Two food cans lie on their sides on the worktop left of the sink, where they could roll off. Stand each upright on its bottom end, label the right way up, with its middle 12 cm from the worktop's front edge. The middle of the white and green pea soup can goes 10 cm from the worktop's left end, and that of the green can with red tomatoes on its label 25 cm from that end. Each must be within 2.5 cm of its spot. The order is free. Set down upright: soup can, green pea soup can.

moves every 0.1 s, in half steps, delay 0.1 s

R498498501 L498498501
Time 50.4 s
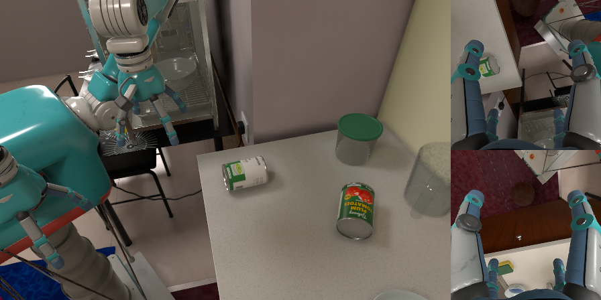C541 R420595317500600500575500566126t500427623i572500623m500572623r428500623e361555278 L459586370499600500425500434126t500573623i573500623m500427623r427500623e457544441

L505504504501498502500
L515514508501496502500
L534532514501494506500
L556550521500490509500
L570564527501486511500
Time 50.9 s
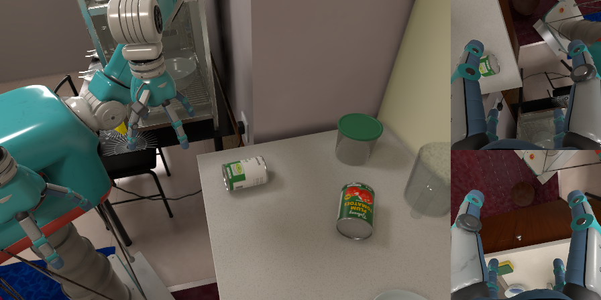C541 R420596317500600500575500566126t500427623i572500623m500572623r428500623e361555278 L464591372496600501427498431126t500573623i573500623m500427623r427500623e460547443

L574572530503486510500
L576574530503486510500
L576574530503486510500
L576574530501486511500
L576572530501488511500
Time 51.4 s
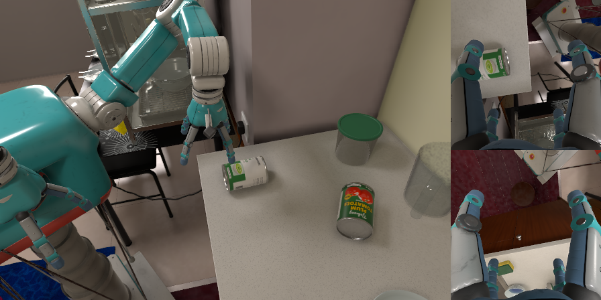C541 R420596317500600500575500566126t500427623i572500623m500572623r428500623e361555278 L484612381485599502438492422126t500573623i573500623m500427623r427500623e468559448

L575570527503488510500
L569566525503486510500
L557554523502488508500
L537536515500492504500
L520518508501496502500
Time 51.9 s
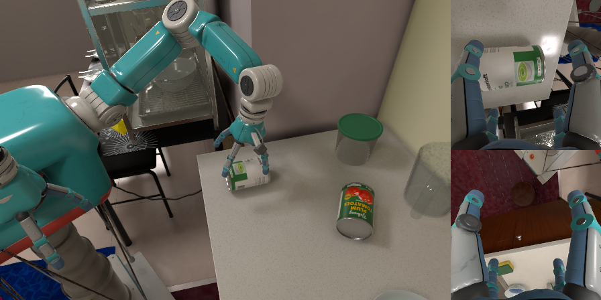C541 R421596317499600500575500566126t500427623i572500623m500572623r428500623e361555278 L502630388476597501448488415126t500573623i573500623m500427623r427500623e472562444

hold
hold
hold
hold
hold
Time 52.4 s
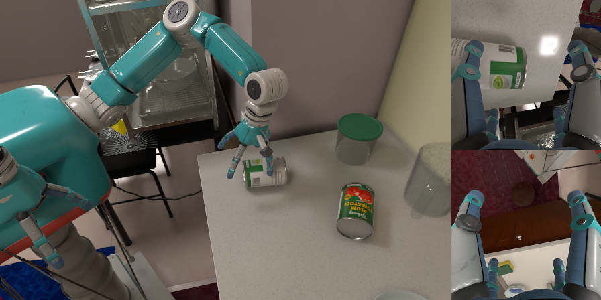C541 R420596317499600500575500566126t500427623i572500623m500572623r428500623e361555278 L503631388475597501449488415126t500573623i573500623m500427623r427500623e473562442

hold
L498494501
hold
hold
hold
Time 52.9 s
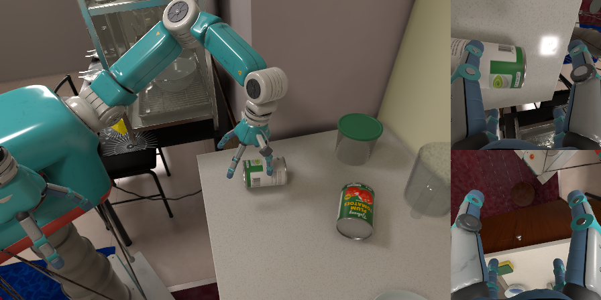C541 R420596317499600500575500566126t500427623i572500623m500572623r428500623e361555278 L503631388475597501449488415126t500573623i573500623m500427623r427500623e473562442

L510498502500504500500
L523498502500510500500
L542498499500516500500
L555500498498522501500
L549500499500520500500
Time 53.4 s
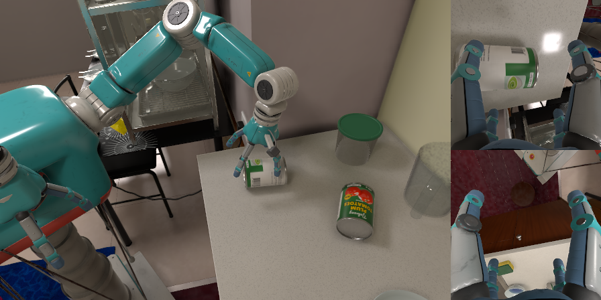C541 R420596317499600500575500566126t500427623i572500623m500572623r428500623e361555278 L510631388475597503442488420126t500573623i573500623m500427623r427500623e474561438

L534498501500512500500
L515498499499506498500
L503498501
hold
hold
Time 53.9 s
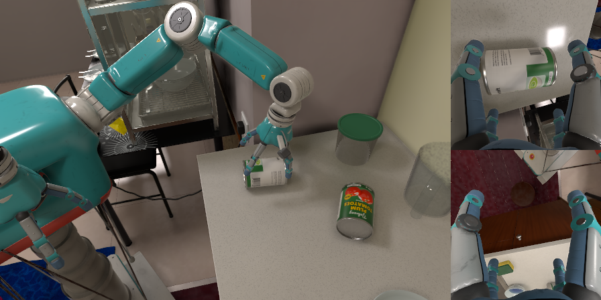C541 R420596317499600500575500566126t500427623i572500623m500572623r428500623e361555278 L516631388476597505435488425126t500573623i573500623m500427623r427500623e475561430

L501508502t500496500i496500500m500504500r504500500
L501522502501500502500t500495500i495500500m500505500r505500500
L500544504t500495500i495500500m500505500r505500500
L500560504t500496500i496500500m500504500r504500500
L498556505t500497500i496500500m500504500r504500500
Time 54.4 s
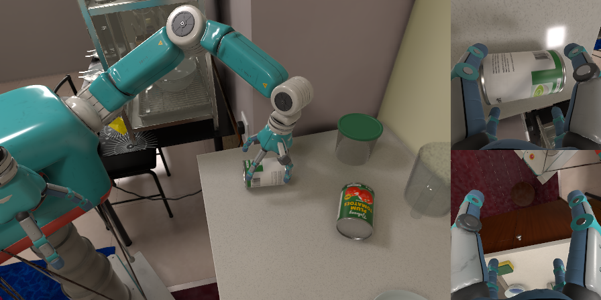C541 R420596317499600500575500566126t500427623i572500623m500572623r428500623e361555278 L517639389475597506435488425121t500567623i567500623m500433623r433500623e476562429

L498542505t500497500i496500500m500504500r504500500
L499526503t500497500i496500500m500504500r504500500
L498512501t500497500i496500500m500504500r504500500
L500502500t500497500i499500500m500504500r504500500
L499500503t500497500i502500500m500504500r504500500
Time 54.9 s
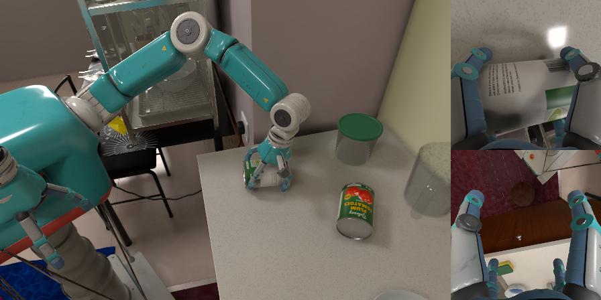C541 R420596317499600500575500566126t500427623i572500623m500572623r428500623e361555278 L517647389475597506435488425110t500562623i561500623m500439623r439500623e478565427

Lt500497500m500504500r504500500
Lt500502500m500504500r499500500
Lm500504500
Lm500504500
Lm500504500
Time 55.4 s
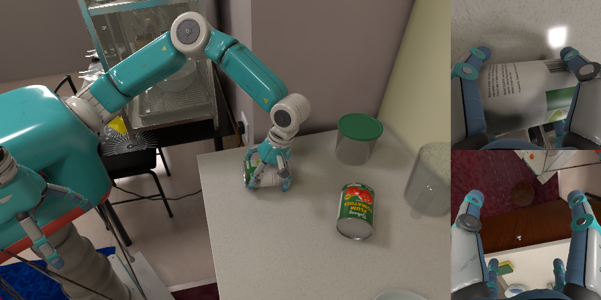C541 R420596317499600500575500566126t500427623i572500623m500572623r428500623e361555278 L517648389475597506435488425106t500563623i564500623m500444623r439500623e478565427

Lm500505500
Lt500489501i488500502m500511500r512500501
Lt500472500i463500499m500533495r536500498
Lt500458494i443500489m500551483r555500487
Lt500456492i444500486m500554479r558500482
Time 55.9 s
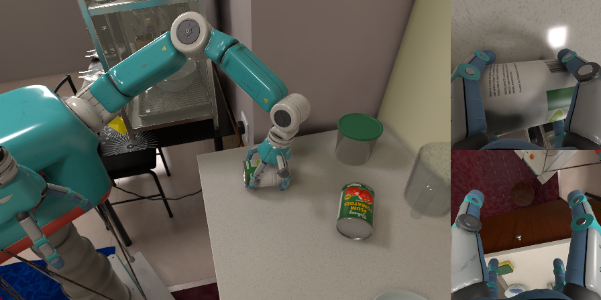C541 R420596317499600500575500566126t500427623i572500623m500572623r428500623e361555278 L517648389475597506435487425096t500559624i555500624m500450623r444500624e478565427

L498494501i450500488r558500482
L498484501i452500489m499552480
L498470501499502498500m499552480
L496438502496504493500t500458492m499552480r557500482
L496408505494506488500m499552480
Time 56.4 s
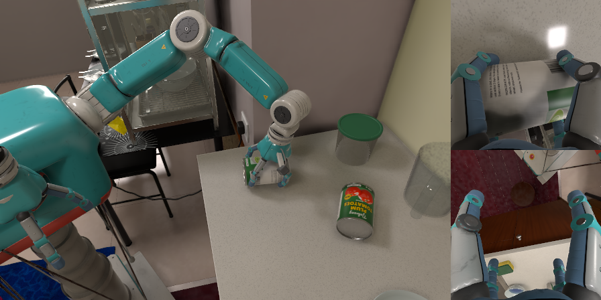C541 R421596317499600500575500566126t500427623i572500623m500572623r428500623e361555278 L517644389476597506434488426094t500558623i552500623m500451623r444500624e478565428

L490388507488512481500m498552480e476486575
L488388511484516474500m498552480e475504592
L486406512483516471500m498552480e482530592
L485428510484518470500m497552480e494560584
L485452510485518472500m497552480
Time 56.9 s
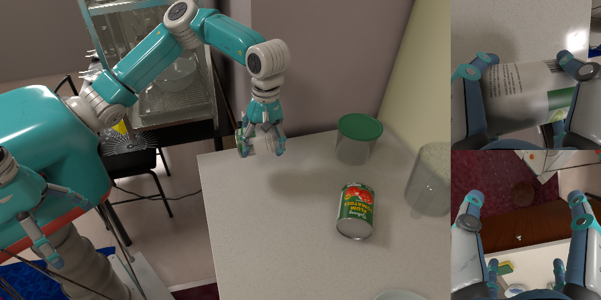C541 R420596317499600500575500566126t500427623i572500623m500572623r428500623e361555278 L515619391497600495424495436094t500558623i552500623m500451623r444500624e472565449

L485468510484518472500m497552480
L485474510483518471500i452499489m497552480
L486478512483518471500i452499489m496552480
L486482512483518471500i452499489m496552480r556499482
L486486512483518471500i452499489m496552480r556499482
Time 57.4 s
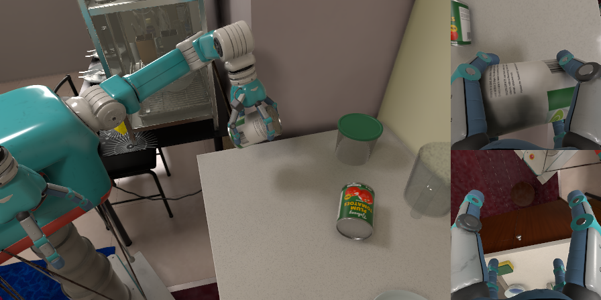C541 R420596317499600500575500566126t500427623i572500623m500572623r428500623e361555278 L512612393523595478414509450093t500558623i552500623m500451623r444500624e473590463

L486488512483518471500i452499489m496552480r556499482
L486492512484518472500i452499489m495552480r556499482
L485496510484518472500i452499489m495552480r556499482
L485498510484518470500i453499490m495552480r556499482
L486500512484518470500i453499490m495552480r556499482
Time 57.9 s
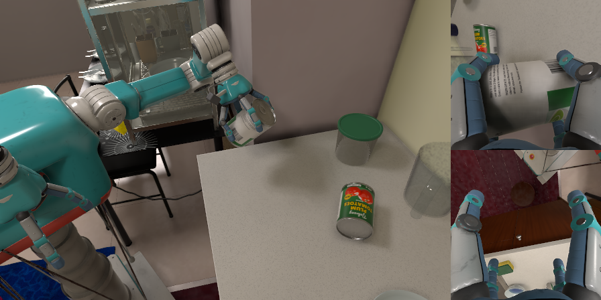C541 R420596317499600500575500566126t500427623i572500623m500572623r428500623e361555278 L509611395542581458411526462093t500558623i552500623m500451623r444500624e469612469

L486504512483518471500i453499490m495552480r556499482
L488510511484518472500i453499490m495552480r556499482
L488512511484518472500i453499490m495552480r556499482
L487514509484518472500i454499490m494552480r556499482e443582502
L488518511483518471500i454499490m494552480r556499482e433584496
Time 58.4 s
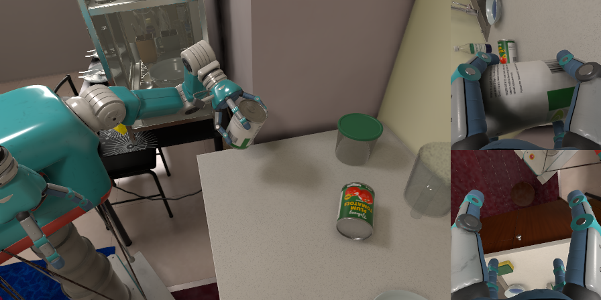C541 R421596317499600500575500566126t500427623i572500623m500572623r428500623e361555278 L506613397553559439416545471093t500558623i552500623m500451623r444500624e458634471

L488528511483518471500i454499491m494552480r556499482
L488540511484518472500i454499491m494552480r556499482
L488558511484518472500i454499491m494552480r556499482
L489570510485518472500i455499491m494552480r556499482
L492570506488514477500i455499492m494552480r556499482
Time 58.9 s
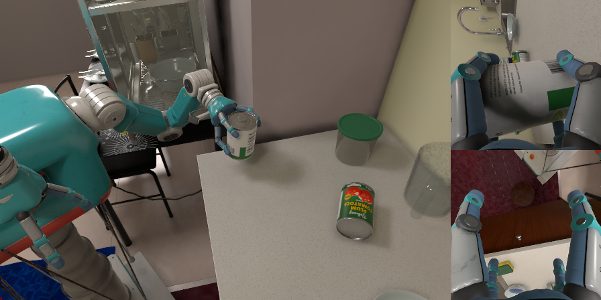C541 R420596317499600500575500566126t500427623i572500623m500572623r428500623e361555278 L503625399554533422426563476093t500558623i552500623m500451623r444500624e436658466

L495558503492508484500i455499492m493552480r557499482
L496540502496504493500i455499492m493552480r557499482
L496522502i455499492m493552480r557499482
L498508501i456499492m493552480r557499482
L498500501i456499492m493552480r557499482
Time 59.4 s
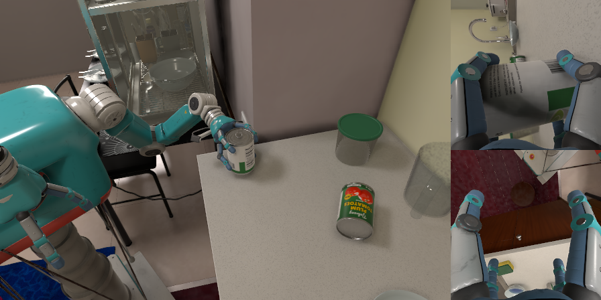C541 R420596317499600500575500566126t500427623i572500623m500572623r428500623e361555278 L502637400552524418431569476093t500558623i552500623m500451623r444500624e420669458

Li456499492m493552480r557499482
Li456499493m493552480r557499482
Li457499493m492552480r557499482
L498500501i457499493m492552480r557499482
L499504498i457499493m492552480r557499482
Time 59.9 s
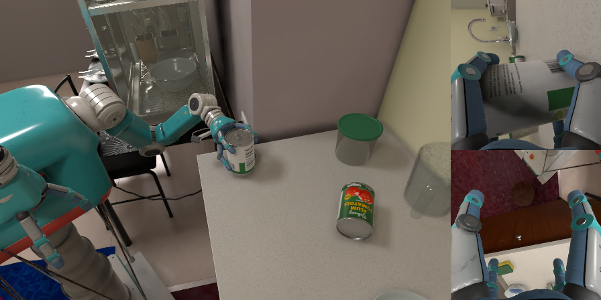C541 R420596317499600500575500566126t500427623i572500623m500572623r428500623e361555278 L502637400552524418431569476093t500558623i552500623m500451623r444500624e419669458

L499508498i457499493m492552480r557499482
L499506498i457499493m492552480r557499482
L497506499i457499493m492552480r557499481
L498508501i458499493m492552479r557499481
L498508501i458499493m491552479r557499481
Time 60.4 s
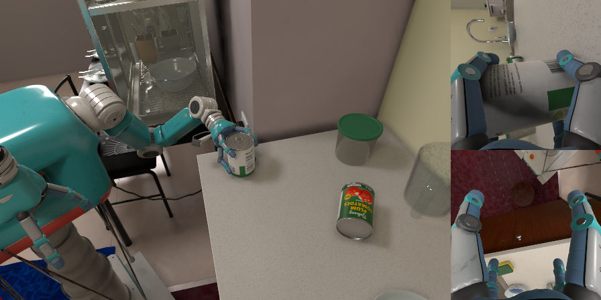C541 R420596317499600500575500566126t500427623i572500623m500572623r428500623e361555278 L502640399552524418431569476093t500558623i552500623m500451623r445500624e418670457

L498496501t499458493i458499494m491552480r556499482
Li458498494m491552480r555499483
Li458498494m491552480r556499482
Li458498494m491552480r556499482
Li459498494m491552480r556499482
Li459498494m491552480r556499482
